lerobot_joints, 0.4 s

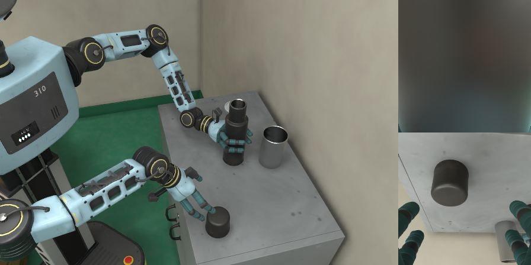R joints 80 7 -90 80 65 -58 -60, 533 137 140, 35 41 -84, -76 65 0, 96, tips 18 -56 131, 19 56 131, -19 56 131, -19 -57 131. L joints 25 80 -73 98 99 48 70, 536 427 109, 100 -6 0, -6 -100 1, 32, tips 19 24 129, 19 -24 129, -19 -25 129, -19 25 129. Torso joints 807. Camera 819 -330 913, -38 62 -69, 85 52 0
{"right_j1.pos": 80.0, "right_j2.pos": 6.5, "right_j3.pos": -90.1, "right_j4.pos": 80.2, "right_j5.pos": 64.9, "right_j6.pos": -57.6, "right_j7.pos": -60.4, "right_grip.pos": 86, "right_thumb_x.pos": 18.4, "right_thumb_y.pos": -56.2, "right_thumb_z.pos": 130.8, "right_index_x.pos": 18.6, "right_index_y.pos": 56.4, "right_index_z.pos": 131.3, "right_middle_x.pos": -18.6, "right_middle_y.pos": 55.9, "right_middle_z.pos": 130.9, "right_ring_x.pos": -18.6, "right_ring_y.pos": -56.6, "right_ring_z.pos": 131.3, "left_j1.pos": 25.3, "left_j2.pos": 79.7, "left_j3.pos": -72.7, "left_j4.pos": 97.5, "left_j5.pos": 98.6, "left_j6.pos": 47.8, "left_j7.pos": 69.7, "left_grip.pos": 29, "left_thumb_x.pos": 18.6, "left_thumb_y.pos": 24.0, "left_thumb_z.pos": 128.6, "left_index_x.pos": 18.6, "left_index_y.pos": -24.2, "left_index_z.pos": 128.6, "left_middle_x.pos": -18.6, "left_middle_y.pos": -25.1, "left_middle_z.pos": 128.8, "left_ring_x.pos": -18.6, "left_ring_y.pos": 24.5, "left_ring_z.pos": 128.7, "t1.pos": 806.6}

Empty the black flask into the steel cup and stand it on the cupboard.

{"right_j1.pos": 80.0, "right_j2.pos": 6.3, "right_j3.pos": -90.1, "right_j4.pos": 79.8, "right_j5.pos": 65.0, "right_j6.pos": -57.6, "right_j7.pos": -60.5, "right_grip.pos": 87, "right_thumb_x.pos": 18.4, "right_thumb_y.pos": -57.1, "right_thumb_z.pos": 131.1, "right_index_x.pos": 18.6, "right_index_y.pos": 56.4, "right_index_z.pos": 130.8, "right_middle_x.pos": -18.6, "right_middle_y.pos": 56.6, "right_middle_z.pos": 130.5, "right_ring_x.pos": -18.6, "right_ring_y.pos": -56.5, "right_ring_z.pos": 131.5, "left_j1.pos": 25.1, "left_j2.pos": 79.4, "left_j3.pos": -72.8, "left_j4.pos": 97.0, "left_j5.pos": 98.4, "left_j6.pos": 47.9, "left_j7.pos": 69.8, "left_grip.pos": 15, "left_thumb_x.pos": 18.5, "left_thumb_y.pos": 3.7, "left_thumb_z.pos": 122.3, "left_index_x.pos": 18.6, "left_index_y.pos": 9.9, "left_index_z.pos": 112.9, "left_middle_x.pos": -18.6, "left_middle_y.pos": 9.4, "left_middle_z.pos": 113.0, "left_ring_x.pos": -18.6, "left_ring_y.pos": -9.7, "left_ring_z.pos": 113.1, "t1.pos": 806.6}
